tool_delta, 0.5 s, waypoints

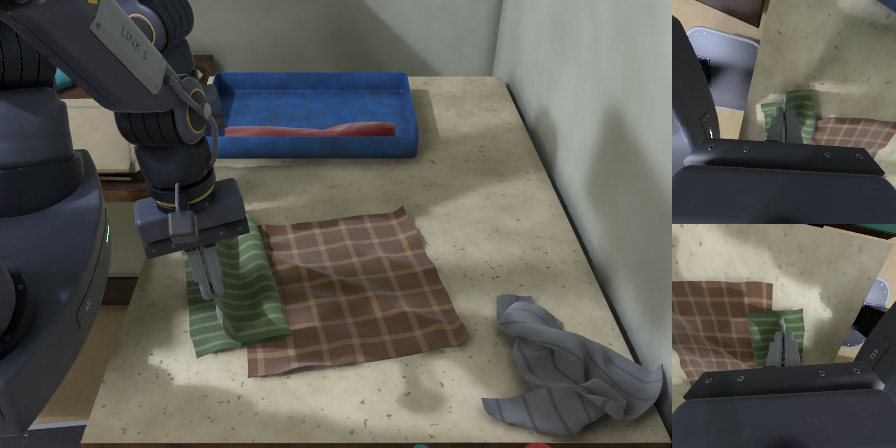R -143 525 600, 11 99 0, -95 10 -29, 2. L -205 525 843, 7 100 0, 96 -7 26, 3. Base. Camera 611, 0 59 81, 100 0 0

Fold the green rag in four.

R504449477511504502501 L498553476494499502501
